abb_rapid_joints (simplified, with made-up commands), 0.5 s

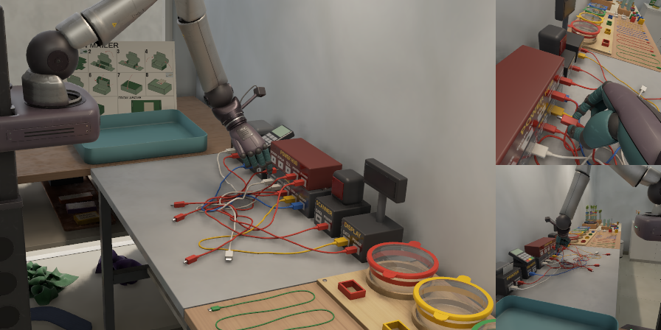R joints -2 59 7 97 93 -46 3, 593 -62 103, 42 -2 -91, -6 -100 0, 2, tips 16 35 124, 16 59 125, 6 45 63, -10 43 56, -22 41 51. Torso joints 811. Base. Camera -230 -1652 799, 41 84 -36, 91 -42 4
MoveAbsJ [-2.2,59.3,6.5,97.3,93.3,-45.6,3.2], v10, fine, tool0;
g_MoveTo 1.9;
Set_thumb [16.1,35.1,124.5];
Set_index [16.3,58.6,125.0];
Set_middle [6.5,45.3,63.0];
Set_ring [-10.0,42.7,56.2];
Set_little [-21.6,41.4,51.0];
Set_torso [810.8];
Set_base [0.0,0.0,0.0];

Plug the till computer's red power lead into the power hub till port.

MoveAbsJ [-1.6,60.3,6.8,94.9,94.2,-45.6,0.5], v20, fine, tool0;
g_MoveTo 0.0;
Set_thumb [17.9,43.1,122.5];
Set_index [17.4,51.1,122.5];
Set_middle [6.5,45.2,63.2];
Set_ring [-10.1,43.0,56.0];
Set_little [-20.9,40.6,51.6];
